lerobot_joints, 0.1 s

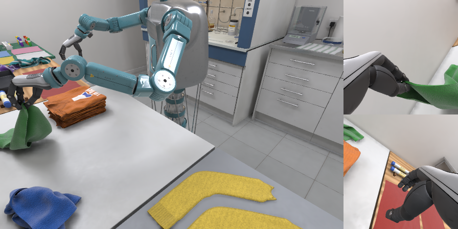R joints 77 37 -69 105 43 -78 55, 569 -134 1023, 9 1 -100, 99 14 9, 60, tips 16 9 124, 21 84 125, 4 85 125. L joints 38 48 -10 88 45 -45 5, 646 432 1049, 52 -2 -85, -85 3 -52, 0, tips 15 -36 125, 22 -50 125, 4 -49 125. Torso joints 330. Base. Camera 332 1098 1364, -23 -81 -54, -96 27 0
{"right_j1.pos": 77.0, "right_j2.pos": 36.7, "right_j3.pos": -69.1, "right_j4.pos": 104.6, "right_j5.pos": 43.0, "right_j6.pos": -77.8, "right_j7.pos": 55.5, "right_grip.pos": 63, "right_thumb_x.pos": 15.5, "right_thumb_y.pos": 9.3, "right_thumb_z.pos": 124.5, "right_index_x.pos": 21.4, "right_index_y.pos": 84.3, "right_index_z.pos": 125.5, "right_middle_x.pos": 4.2, "right_middle_y.pos": 84.8, "right_middle_z.pos": 125.3, "left_j1.pos": 38.0, "left_j2.pos": 47.7, "left_j3.pos": -10.2, "left_j4.pos": 88.3, "left_j5.pos": 45.2, "left_j6.pos": -44.6, "left_j7.pos": 5.1, "left_grip.pos": 0, "left_thumb_x.pos": 15.1, "left_thumb_y.pos": -35.6, "left_thumb_z.pos": 125.2, "left_index_x.pos": 21.9, "left_index_y.pos": -49.6, "left_index_z.pos": 125.5, "left_middle_x.pos": 3.9, "left_middle_y.pos": -48.9, "left_middle_z.pos": 125.5, "t1.pos": 330.2, "forward.pos": 0.0, "left.pos": 0.0, "turn_left.pos": 0.0}

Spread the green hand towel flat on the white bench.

{"right_j1.pos": 77.0, "right_j2.pos": 36.7, "right_j3.pos": -69.1, "right_j4.pos": 104.6, "right_j5.pos": 42.9, "right_j6.pos": -77.8, "right_j7.pos": 55.5, "right_grip.pos": 62, "right_thumb_x.pos": 15.7, "right_thumb_y.pos": 9.3, "right_thumb_z.pos": 124.5, "right_index_x.pos": 21.5, "right_index_y.pos": 84.4, "right_index_z.pos": 125.5, "right_middle_x.pos": 4.0, "right_middle_y.pos": 84.3, "right_middle_z.pos": 125.2, "left_j1.pos": 39.5, "left_j2.pos": 51.5, "left_j3.pos": -8.4, "left_j4.pos": 91.5, "left_j5.pos": 48.3, "left_j6.pos": -49.8, "left_j7.pos": 6.6, "left_grip.pos": 0, "left_thumb_x.pos": 16.2, "left_thumb_y.pos": -50.4, "left_thumb_z.pos": 120.5, "left_index_x.pos": 20.5, "left_index_y.pos": -39.7, "left_index_z.pos": 121.5, "left_middle_x.pos": 4.3, "left_middle_y.pos": -45.5, "left_middle_z.pos": 123.7, "t1.pos": 330.2, "forward.pos": 0.1, "left.pos": -0.1, "turn_left.pos": 0.0}
